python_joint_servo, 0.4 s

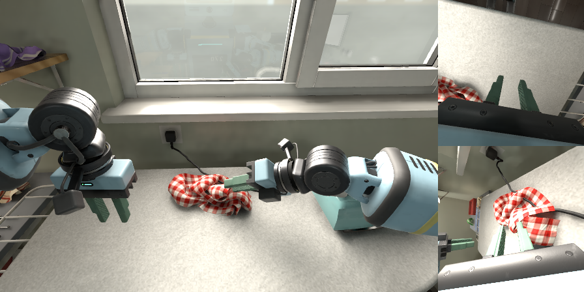R joints 106 43 -83 109 82 -35 56, 556 -36 949, 35 76 -55, 30 -64 -70, 24. L joints 120 47 -79 114 -84 100 68, 457 205 971, 0 0 -100, 1 100 0, 31. Torso joints 380. Base. Head 0 34. Camera 212 0 1301, 83 0 -56, 0 -100 0
right.servo_j([1.858, 0.758, -1.441, 1.899, 1.438, -0.609, 0.971])
right.gripper.move(0.024)
left.servo_j([2.099, 0.815, -1.387, 1.996, -1.469, 1.749, 1.181])
left.gripper.move(0.031)
torso.move(0.380)
base.move(0.000, 0.000, 0.000)
head.move(-0.002, 0.600)

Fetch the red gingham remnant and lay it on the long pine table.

right.servo_j([1.860, 0.705, -1.475, 1.853, 1.406, -0.581, 0.993])
head.move(-0.004, 0.600)
